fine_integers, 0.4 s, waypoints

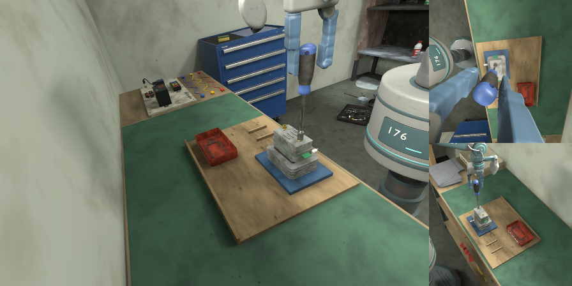R 524 -93 1162, 0 0 -100, 88 -47 0, 43. Base. Camera 862 238 1317, -29 -77 -57, -87 46 -16
52387,-9315,116176,-26935,-16118,41,4343,0,0,0

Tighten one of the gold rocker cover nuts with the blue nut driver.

52028,-7385,116166,-16227,-26793,109,4342,1,-4,0
